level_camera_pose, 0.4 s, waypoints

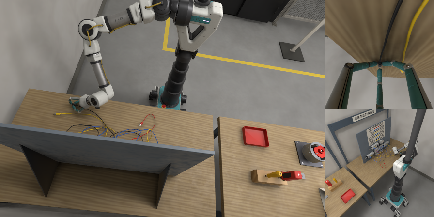R -447 1149 564, -71 68 19, -53 -33 -78, 18, tips 0 -15 199, 13 8 199, -14 8 199. Base. Camera 1964, 12 89 44, 99 -13 0
R388787391429568519447467422018t500500500i500500500m500500500 B500500500

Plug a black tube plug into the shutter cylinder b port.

R388788391429568519447467422000t500512498i487488494
